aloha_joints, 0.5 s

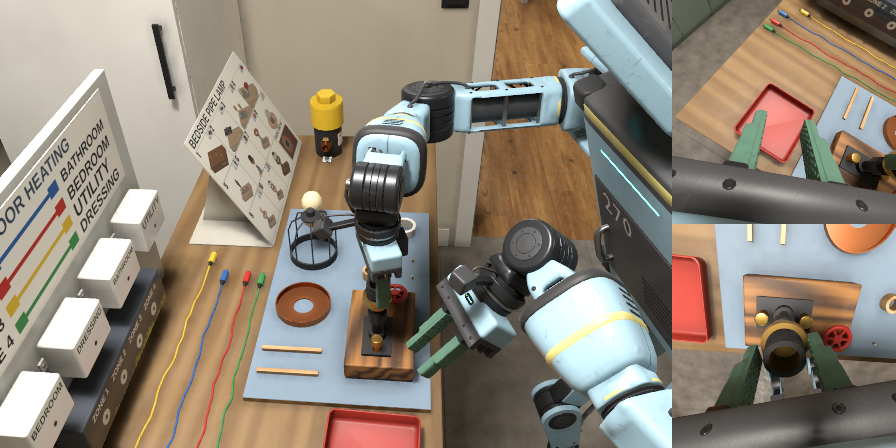R joints 108 11 -80 77 87 -99 -116, 526 -20 174, 0 0 -100, 4 -100 0, 48. L joints 108 44 -79 129 -130 96 84, 506 177 240, 70 7 -71, 9 -100 0, 35. Torso joints 461. Base. Camera 680 700 927, -10 -76 -64, -99 16 -4
[1.893, 0.771, -1.384, 2.247, -2.262, 1.678, 1.467, 0.32, 1.890, 0.190, -1.404, 1.352, 1.516, -1.728, -2.028, 0.43, 0.461, 0.000, 0.000, 0.000]

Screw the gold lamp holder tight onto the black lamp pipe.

[1.891, 0.772, -1.385, 2.247, -2.264, 1.676, 1.467, 0.32, 1.897, 0.193, -1.419, 1.353, 1.527, -1.715, -1.905, 0.22, 0.462, 0.000, 0.000, 0.000]
